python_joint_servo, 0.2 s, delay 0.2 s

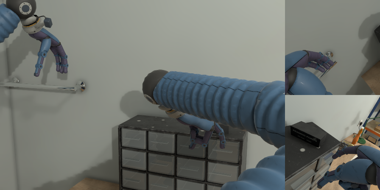R joints 120 43 -106 100 66 -94 132, 834 -276 278, 39 13 -91, 31 -95 0, 27, tips 23 32 144, 23 117 140, 6 31 67, -9 29 62. L joints 100 31 -52 79 60 -104 35, 845 235 475, 0 0 -100, -100 0 0, 116, tips 15 27 139, 23 -111 142, 6 -111 142, -11 -111 137. Torso joints 337. Camera -6 -479 582, 90 39 -18, 40 -92 -1
right.servo_j([2.086, 0.756, -1.854, 1.739, 1.147, -1.639, 2.312])
right.gripper.move(0.027)
right.move_thumb(0.023, 0.032, 0.144)
right.move_index(0.023, 0.117, 0.140)
right.move_middle(0.006, 0.031, 0.067)
right.move_ring(-0.009, 0.029, 0.062)
left.servo_j([1.747, 0.548, -0.909, 1.375, 1.050, -1.810, 0.613])
left.gripper.move(0.116)
left.move_thumb(0.015, 0.027, 0.139)
left.move_index(0.023, -0.111, 0.142)
left.move_middle(0.006, -0.111, 0.142)
left.move_ring(-0.011, -0.111, 0.137)
torso.move(0.337)

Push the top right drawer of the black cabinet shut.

right.servo_j([2.076, 0.745, -1.851, 1.712, 1.136, -1.627, 2.302])
right.move_thumb(0.022, 0.031, 0.145)
